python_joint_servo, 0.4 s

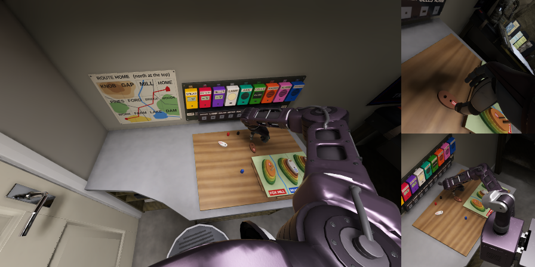R joints 79 56 -114 76 62 -81 135, 466 -450 104, 0 0 -100, -22 -97 0, 45, tips 12 10 104, 18 68 106, 3 68 106, -11 69 102, -23 70 92. Torso joints 783. Base. Head -17 50. Camera 125 -26 679, 62 -19 -77, -29 -96 0
arm.servo_j([1.382, 0.971, -1.987, 1.321, 1.075, -1.413, 2.360])
arm.gripper.move(0.045)
arm.move_thumb(0.012, 0.010, 0.104)
arm.move_index(0.018, 0.068, 0.106)
arm.move_middle(0.003, 0.068, 0.106)
arm.move_ring(-0.011, 0.069, 0.102)
arm.move_little(-0.023, 0.070, 0.092)
torso.move(0.783)
base.move(0.000, 0.000, 0.000)
head.move(-0.297, 0.871)

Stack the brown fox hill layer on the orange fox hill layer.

arm.servo_j([1.310, 0.876, -2.078, 1.173, 1.125, -1.272, 2.390])
arm.move_index(0.018, 0.069, 0.106)
arm.move_middle(0.003, 0.069, 0.106)
